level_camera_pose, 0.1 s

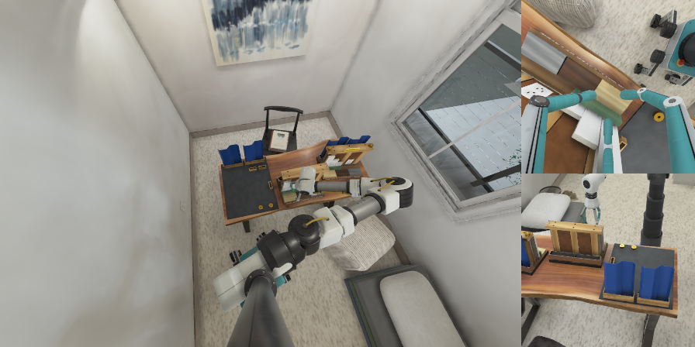R 241 1101 401, 1 100 1, -96 1 -28, 48, tips 0 -28 200, 25 14 200, -30 17 199. Base. Camera 2011, 0 89 45, 100 1 0
R560775350501600501404501472048t500500500i500500500m500500500 B500500500

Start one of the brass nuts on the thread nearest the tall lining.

R543785347500600501412501452032t500505498i493496498m507496499
